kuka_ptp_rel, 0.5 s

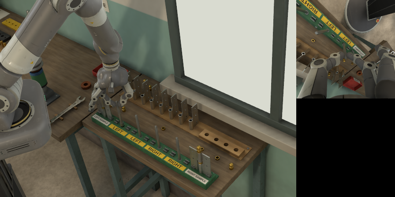R joints 12 39 40 129 -55 35 -105, 407 174 156, -7 3 -100, -94 33 8, 4, tips 0 -16 175, 30 95 176, 0 12 177, -30 95 177. Torso joints 945. Camera 301 -1243 1365, 12 75 -65, 95 -28 -14

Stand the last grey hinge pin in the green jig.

PTP_REL {A1 -1.55, A2 1.41, A3 -1.85, A4 -0.35, A5 -1.35, A6 -1.47, A7 1.81}
GRIP(0.0)
